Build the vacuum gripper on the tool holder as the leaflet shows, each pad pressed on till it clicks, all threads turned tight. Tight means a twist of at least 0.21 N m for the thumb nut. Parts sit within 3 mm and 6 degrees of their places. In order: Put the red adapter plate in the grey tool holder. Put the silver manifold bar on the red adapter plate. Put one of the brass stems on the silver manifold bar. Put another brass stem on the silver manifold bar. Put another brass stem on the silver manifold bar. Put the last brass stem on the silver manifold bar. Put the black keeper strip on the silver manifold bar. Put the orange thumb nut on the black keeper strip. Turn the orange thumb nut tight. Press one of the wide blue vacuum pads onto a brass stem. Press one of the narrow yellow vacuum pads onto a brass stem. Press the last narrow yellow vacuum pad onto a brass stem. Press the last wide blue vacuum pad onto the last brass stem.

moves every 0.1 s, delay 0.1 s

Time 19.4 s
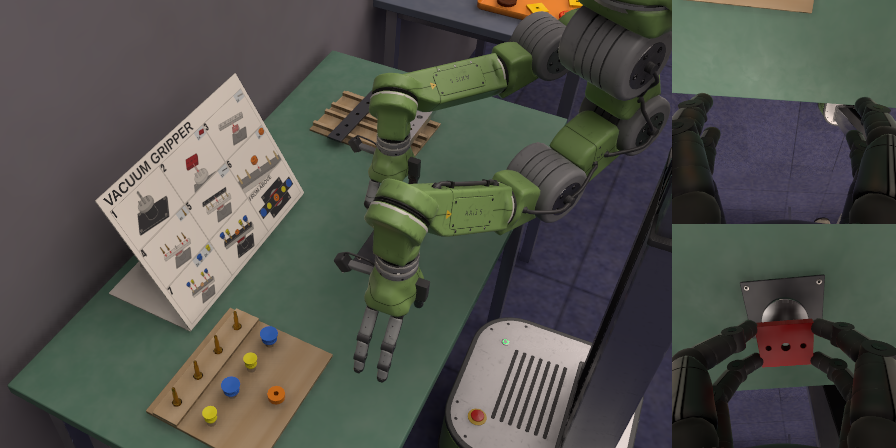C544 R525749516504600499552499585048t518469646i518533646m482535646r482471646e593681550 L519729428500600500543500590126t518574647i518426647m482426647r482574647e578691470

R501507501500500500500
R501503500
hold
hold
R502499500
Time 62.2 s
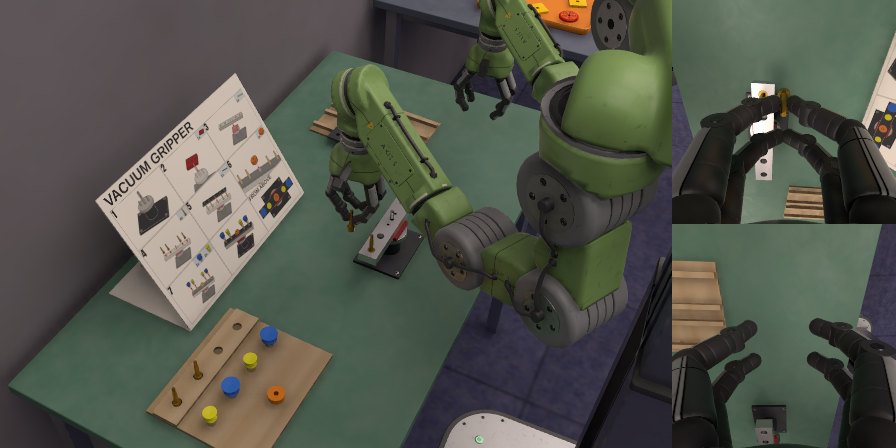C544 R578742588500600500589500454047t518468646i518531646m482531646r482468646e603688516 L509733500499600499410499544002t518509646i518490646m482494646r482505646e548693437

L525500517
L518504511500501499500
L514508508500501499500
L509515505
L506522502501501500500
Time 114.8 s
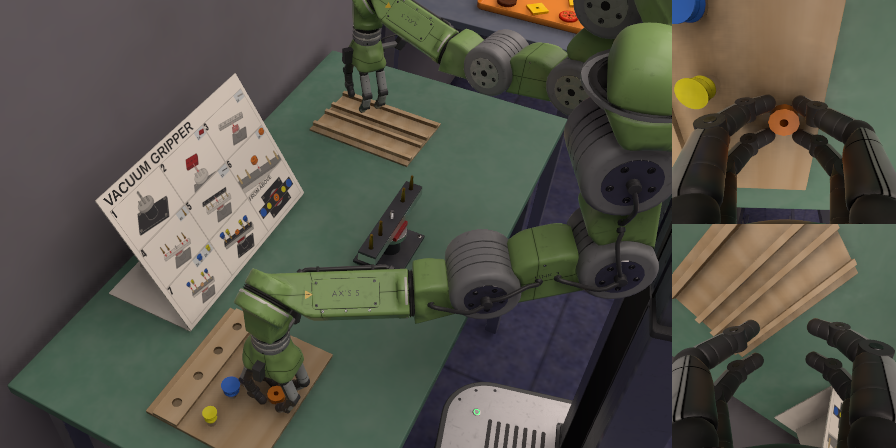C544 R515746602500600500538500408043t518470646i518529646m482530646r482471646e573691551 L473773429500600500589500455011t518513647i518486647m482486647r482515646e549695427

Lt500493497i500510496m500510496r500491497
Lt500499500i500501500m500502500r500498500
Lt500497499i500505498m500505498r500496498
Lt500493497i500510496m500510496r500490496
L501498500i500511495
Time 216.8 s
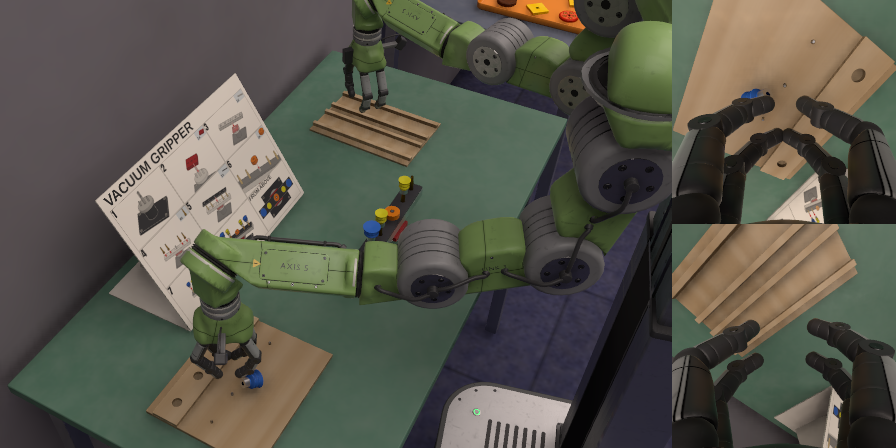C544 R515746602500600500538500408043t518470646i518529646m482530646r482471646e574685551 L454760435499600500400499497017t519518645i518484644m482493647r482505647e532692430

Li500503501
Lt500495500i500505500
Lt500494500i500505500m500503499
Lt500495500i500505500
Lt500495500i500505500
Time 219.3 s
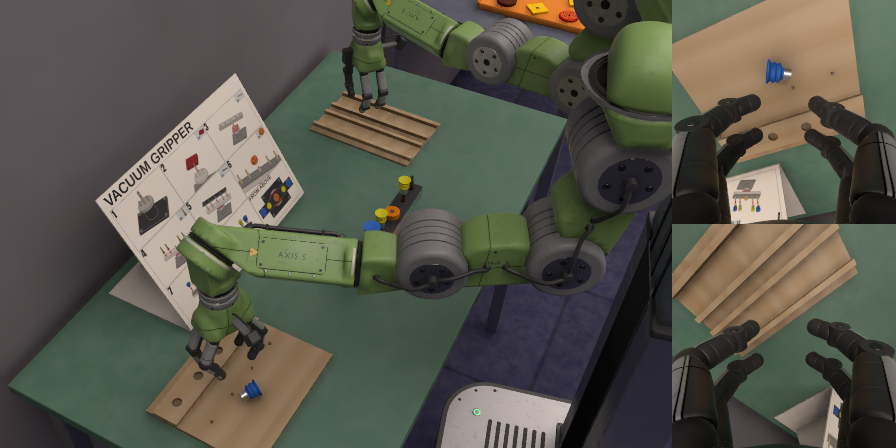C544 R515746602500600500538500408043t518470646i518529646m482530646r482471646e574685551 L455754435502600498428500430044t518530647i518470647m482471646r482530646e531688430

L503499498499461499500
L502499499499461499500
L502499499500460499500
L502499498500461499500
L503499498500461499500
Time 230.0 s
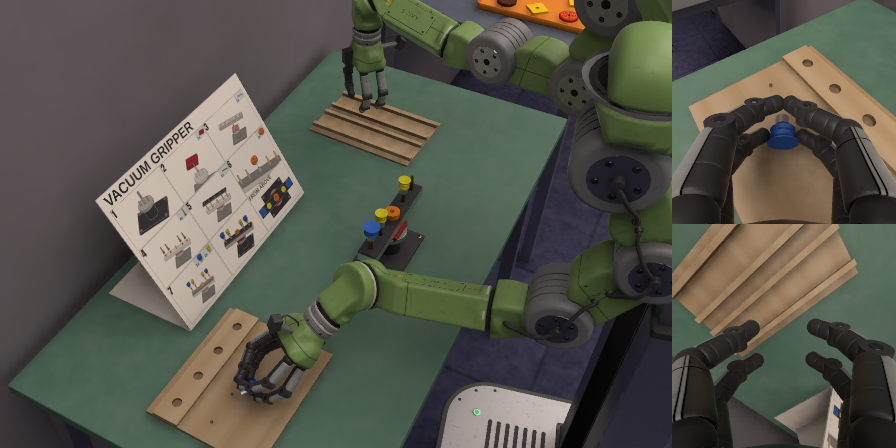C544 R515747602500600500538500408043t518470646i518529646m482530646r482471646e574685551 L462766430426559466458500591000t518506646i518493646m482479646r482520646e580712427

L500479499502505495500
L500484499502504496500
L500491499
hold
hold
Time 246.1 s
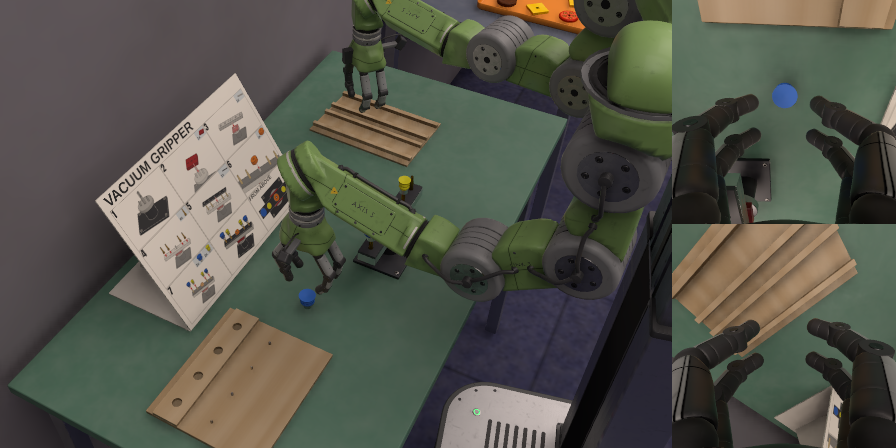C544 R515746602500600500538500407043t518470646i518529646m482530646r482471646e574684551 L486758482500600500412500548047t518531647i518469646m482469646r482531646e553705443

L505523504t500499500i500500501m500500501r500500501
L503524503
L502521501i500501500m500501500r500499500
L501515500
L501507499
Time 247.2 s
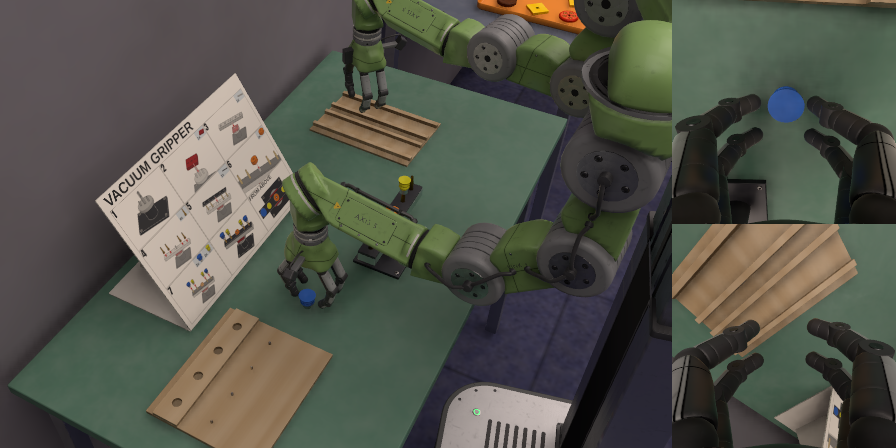C544 R515746602500600500538500408043t518470646i518529646m482530646r482471646e574683551 L488772484500600500412500547040t518528647i518471647m482472647r482529647e553708444

L500500499500500501500t500495500i500506500m500506500r500494500
Lt500495500i500506500m500506500r500494500
Lt500495500i500506500m500506500r500494500
Lt500500499i500501500m500506500r500494500
Lt500500499m500506499r500494499
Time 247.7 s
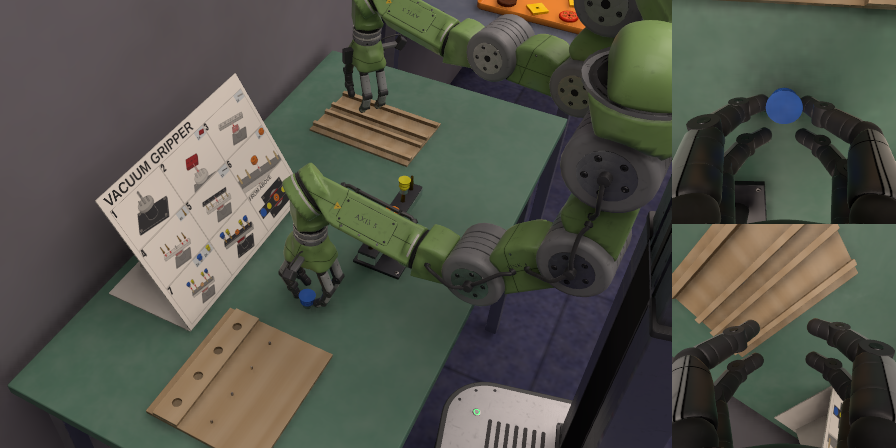C544 R515746602500600500538500408043t518470646i518529646m482530646r482471646e574683551 L487772484499600500412500547026t518521647i518479647m482481647r482519647e553709444

Li500501499m500506500r500494500
Lt500500501m500506500r500494500
Lm500505500r500495500
L501498499m500506500r500494500
L501489499m500506500r500494500
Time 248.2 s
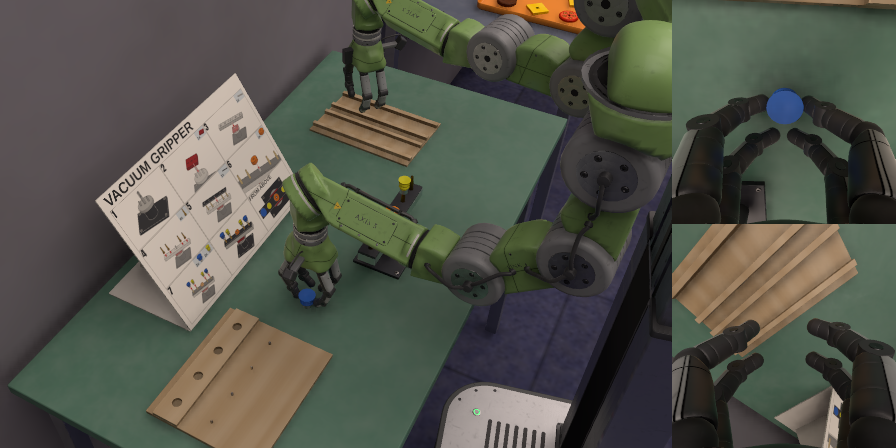C544 R515747602500600500538500408043t518470646i518529646m482530646r482471646e574683551 L487772484500600500412500547027t518522647i518479647m482490647r482511647e553709444

L501480499t500497499i500502499m500501499r500499499
L501477499t500486495i500518494m500515492r500485492
L501481499t500475489i500533484m500529481r500471481
L500489499t500469484i500542475m500537472r500463472
L500496499m500536473r500464473
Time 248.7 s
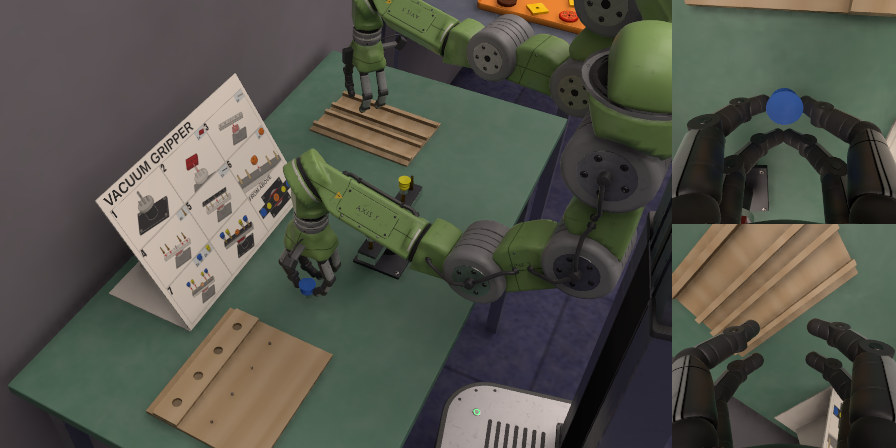C544 R515746602500600500538500408043t518470646i518529646m482530646r482471646e574683551 L488763484499600500412499547023t518519646i518481646m482495645r482505645e554707444

hold
hold
L504491502
L507481506
L511471510
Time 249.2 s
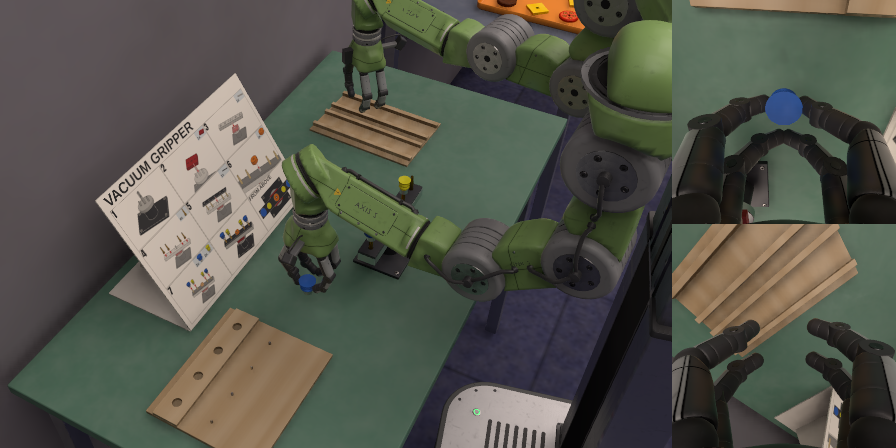C544 R515747602500600500538500408043t518470646i518529646m482530646r482471646e574683551 L487762485500600500412500547022t518518646i518481646m482495645r482505645e553706444

L514463514
L516457516500500499500
L517456517
L517459518
L518465519
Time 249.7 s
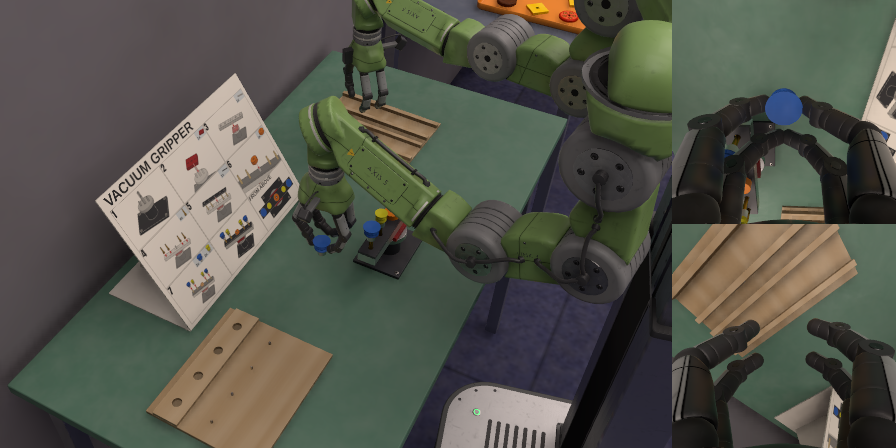C544 R515747602500600500538500408043t518470646i518529646m482530646r482471646e574683551 L495741493499600500412499547021t518518646i518481646m482495645r482505645e555698447

Re499501501 L523475523e505475509
L527485529
L532492534
L535497536
L535497537
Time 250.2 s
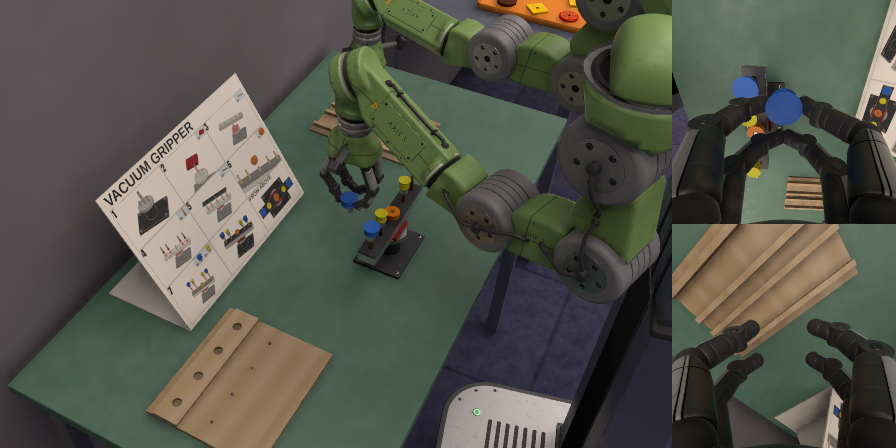C544 R515746602500600500538500408043t518470646i518529646m482530646r482471646e574683551 L506730505500600500412500547021t518518646i518481646m482495645r482505645e558688452

L535497537
L535497537
L535497536
L533497534
L529497530
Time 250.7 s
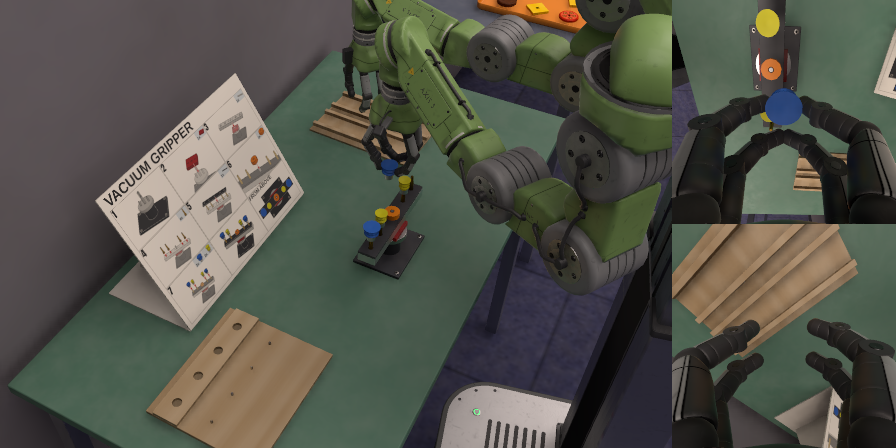C544 R515747602500600500538500408043t518470646i518529646m482530646r482471646e574683551 L527728528500600499412500547021t518518646i518481646m482495645r482505645e563684462

L522498523
L516500516
L510506509
L505510504
L503508500
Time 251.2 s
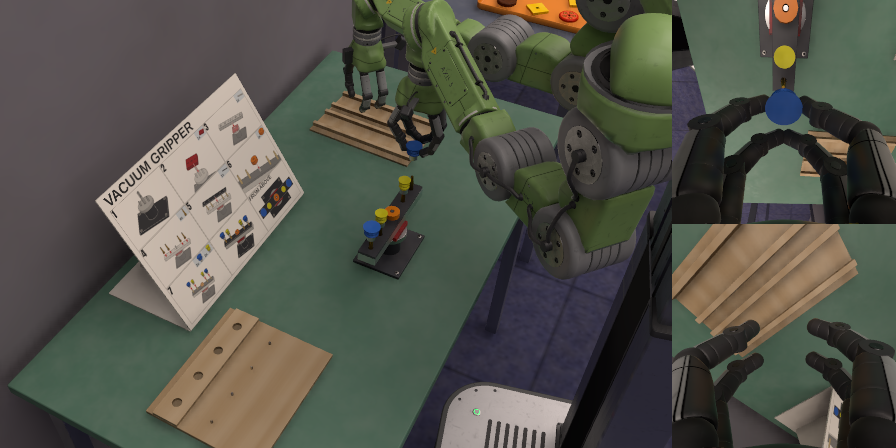C544 R515747602500600500538500408043t518470646i518529646m482530646r482471646e574683551 L538729540500600499412500547021t518518646i518481646m482495645r482505645e565682470

hold
hold
Lt500472486i500542475
L500501499
L500508499
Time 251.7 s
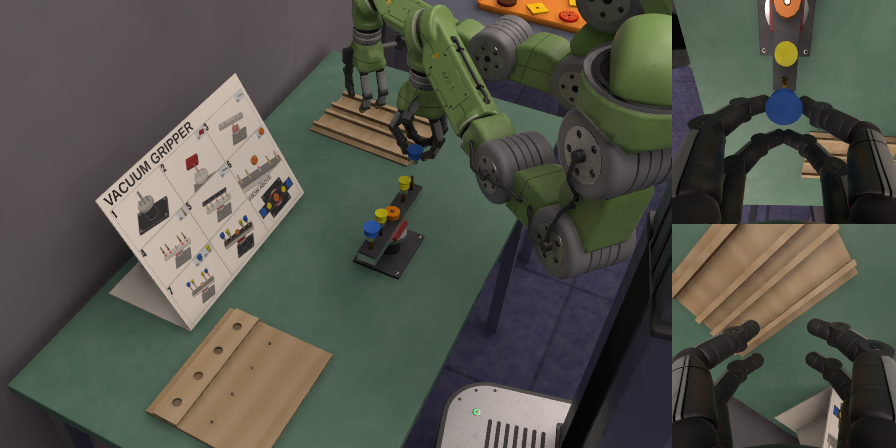C544 R515747602500600500538500408043t518470646i518529646m482530646r482471646e574683551 L539731541500600500412500547021t518518646i518481646m482495645r482505645e566683470

L500515499
L500519499
L500519499
L501513499
L501508499
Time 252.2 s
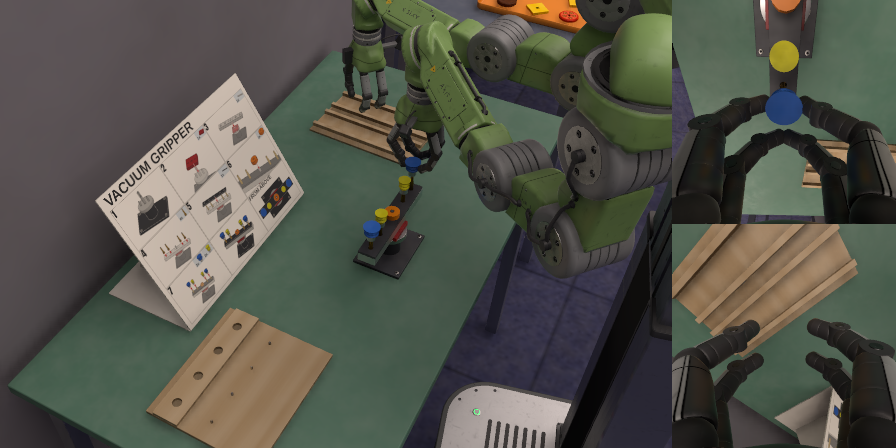C544 R515747602500600500538500408043t518470646i518529646m482530646r482471646e574683551 L538740541500600500412500547021t518518646i518481646m482495645r482505645e566687469

hold
L501502498
hold
hold
L501503498
L501506498
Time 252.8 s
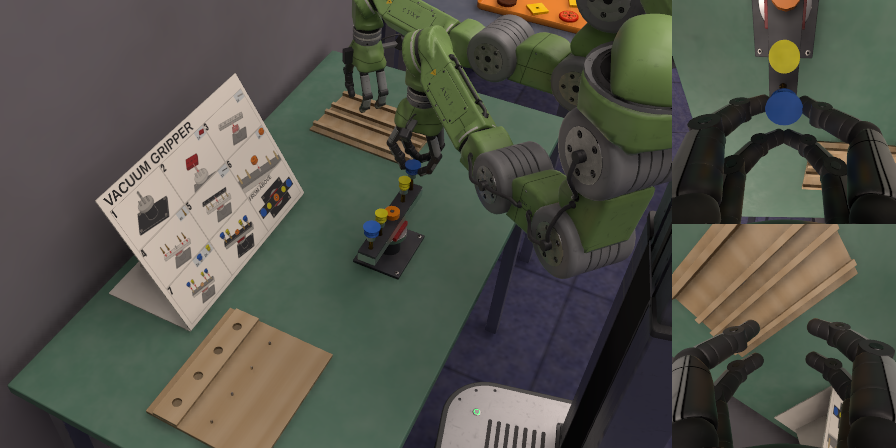C544 R515747602500600500538500408043t518470646i518529646m482530646r482471646e574683551 L538741541500600500412500547021t518518646i518481646m482495645r482505645e566688469

L501507498
L501508498
L501509498
L501510498
L501510498
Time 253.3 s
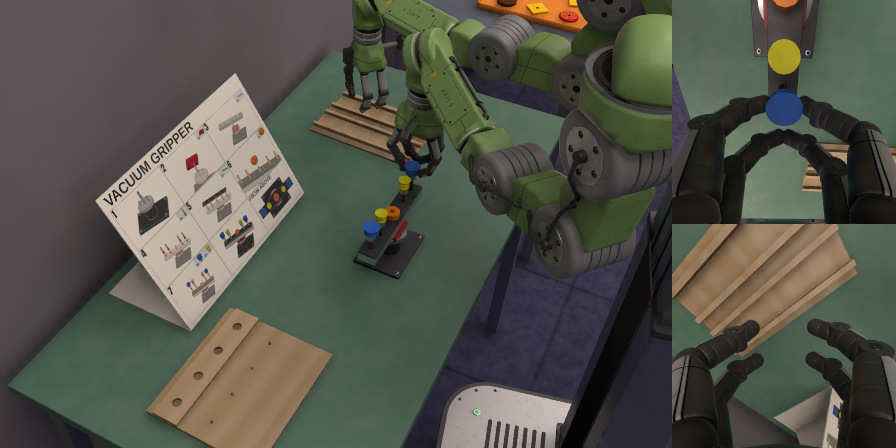C544 R515746602500600500538500408043t518470646i518529646m482530646r482471646e574683551 L538742541499600500412499547021t518518646i518481645m482495645r482505645e566689469

hold
L501503498
L501500498
L501498498
L501497498
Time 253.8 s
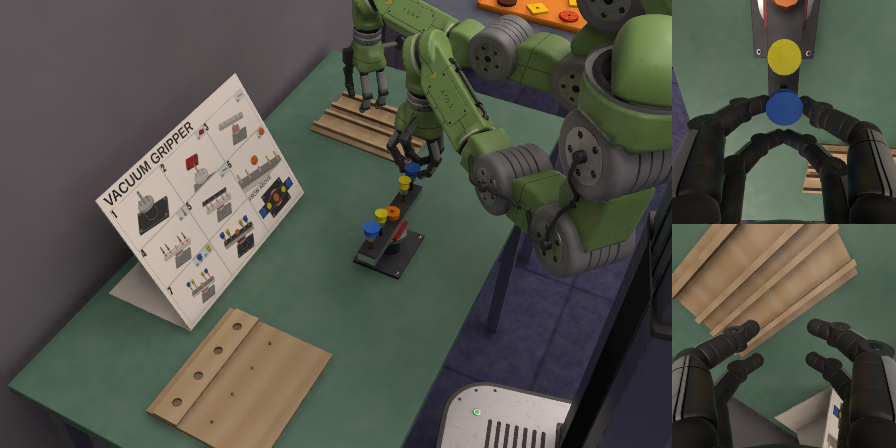C544 R515747602500600500538500408043t518470646i518529646m482530646r482471646e574683551 L539743541500600500412500547021t518519646i518481645m482495645r482505645e566689469

L501496498
hold
hold
hold
Lt500478490i500533483m500528482r500472482
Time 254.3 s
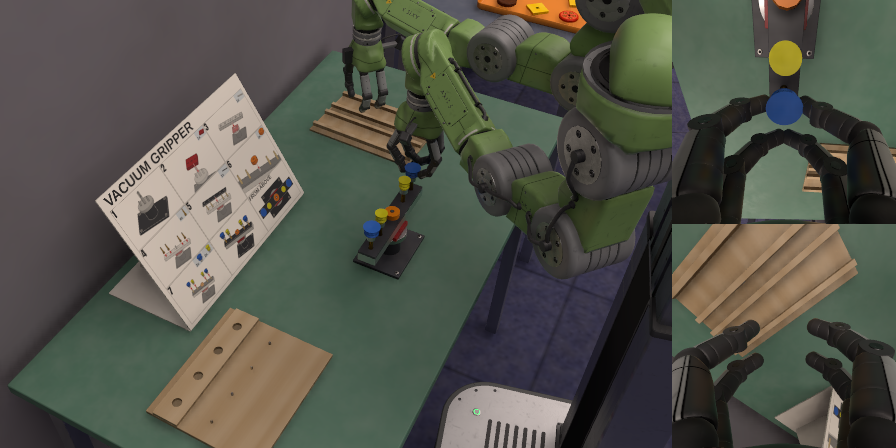C544 R515746602500600500538500408043t518470646i518529646m482530646r482471646e574683551 L539743541500600500412500547022t518519646i518481646m482495645r482505645e566689469

Lt500492497i500512496m500511495r500489495
Lt500501500i500500501m500499500r500501500
Lt500501500i500499500
Lt500501500i500499500m500499500r500501500
Lt500501500i500499499m500499500r500501500
Lt500505500i500496499m500493500r500507500
Lt500512499i500489499m500482500r500518500
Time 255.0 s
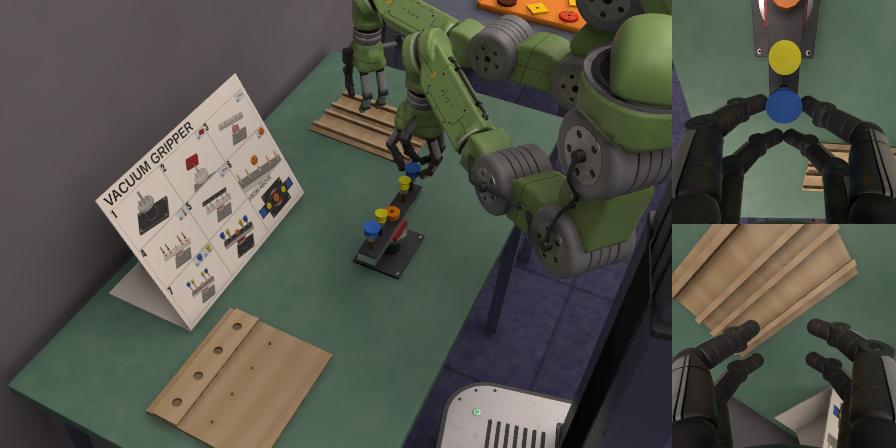C544 R515746602500600500538500408043t518470646i518529646m482530646r482471646e574683551 L539742541500600500412500547028t518521647i518478647m482493646r482507646e566689469

Lt500509500i500491500m500482501r500518501
Lt500503500i500496500m500486501r500513501
L501498499t500498501i500502501
L501490498t500497500r500503500
L500481497i500502500
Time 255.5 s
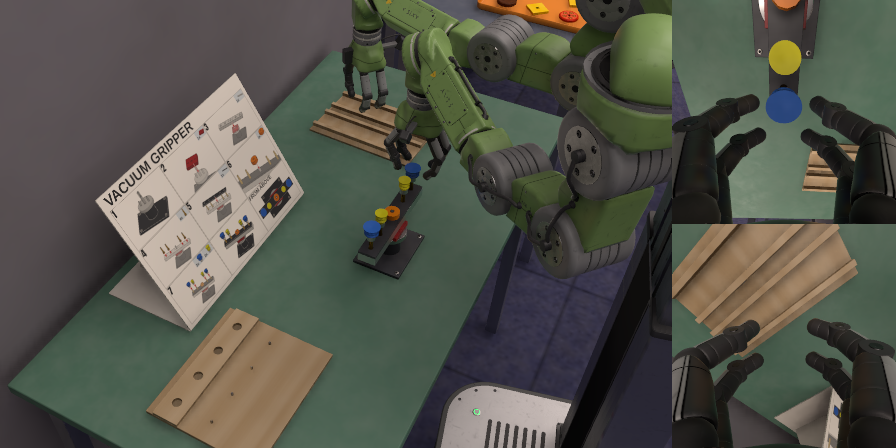C544 R515747602500600500538500408043t518470646i518529646m482530646r482471646e574683551 L539742541500600500412500547044t518530647i518470646m482473646r482526646e566689469

L497476492
L494477486t500499500
L491483479
L487491472
L483496464
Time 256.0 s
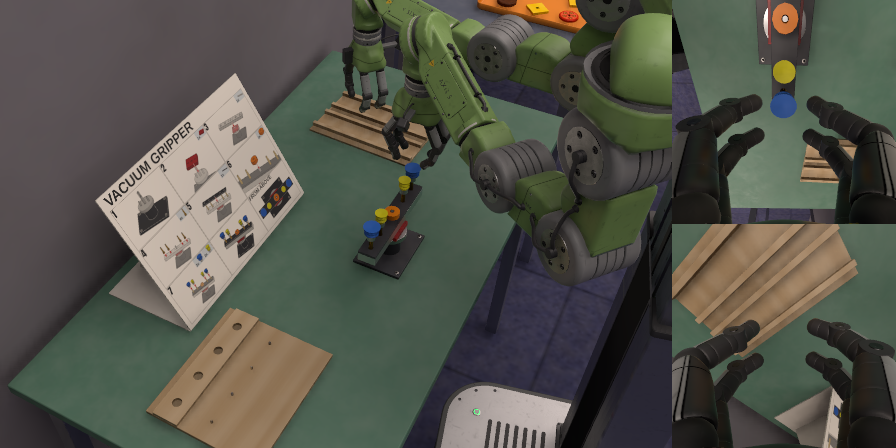C544 R515747602500600500538500408043t518470646i518529646m482530646r482471646e574683551 L536732537500600500412500547040t518528646i518472646m482473647r482528646e565685465

L479498458
L478498455
L477498453
L477499453
L477499453e500507479
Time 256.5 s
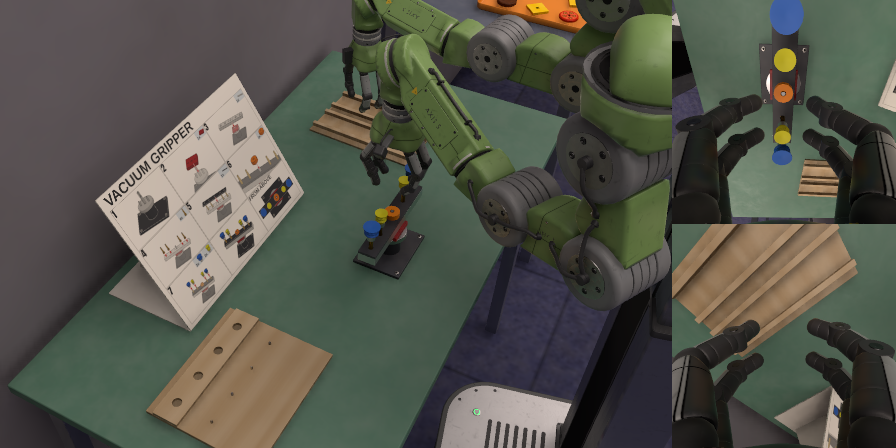C544 R515746602500600500538500408043t518470646i518529646m482530646r482471646e574683551 L524730514500600501412500547040t518528646i518472646m482472647r482528646e566687451

L477498453
L477498453
L477498454
L478499455
L481499460
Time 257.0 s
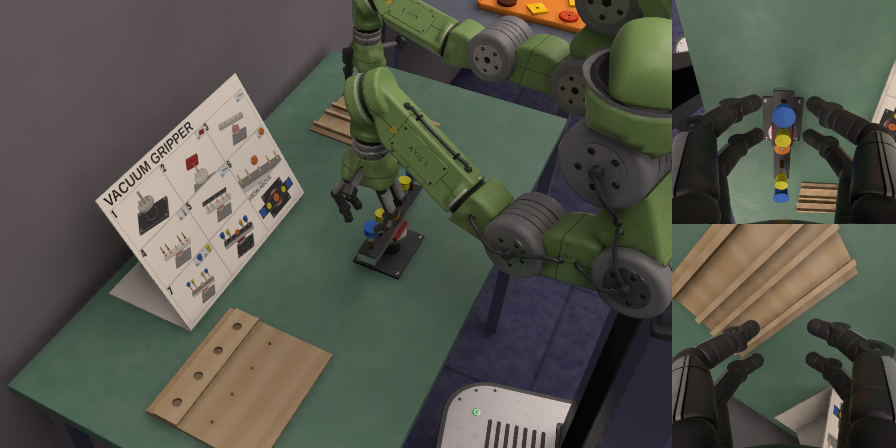C544 R515746602500600500538500407043t518470646i518529646m482530646r482471646e574684551 L512729491500600501412500547040t518528646i518472646m482472647r482528646e566690440

L485499468
L489499477
L493499485
L497499492
hold
